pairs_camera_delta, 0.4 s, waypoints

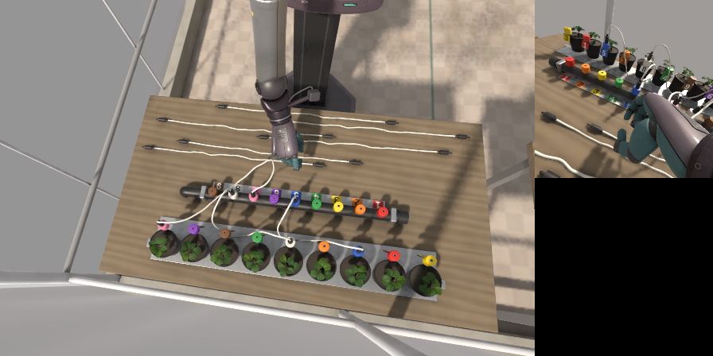R 99 -61 903, 43 33 84, -11 94 -32, 9, tips 18 30 106, 18 65 108, 6 43 74, -10 40 66, -22 39 59. Base. Camera 909, -7 -31 -95

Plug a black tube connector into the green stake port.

position x=+16 y=+7 z=+22 rotation rx=+0.5 ry=+0.5 rz=-0.2 grip=+1 thumb thumb_x=+0 thumb_y=+0 thumb_z=+0 index index_x=+0 index_y=+0 index_z=+0 middle middle_x=+0 middle_y=+0 middle_z=+0 ring ring_x=+0 ring_y=+0 ring_z=+0 little little_x=+0 little_y=+0 little_z=+0 | base forward=+0 left=+0 turn_left=+0.0
